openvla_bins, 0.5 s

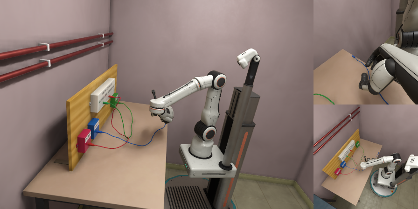R 13 76 1520, -42 32 85, 90 3 43, 14, tips 24 42 154, 25 91 156, 9 62 106, -14 57 94, -30 56 84. Base. Camera 757, 12 -92 -37

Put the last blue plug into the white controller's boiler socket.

160 123 214 91 185 132 26 128 128 128 128 128 128 128 128 128 128 128 128 128 128 128 128 128 128
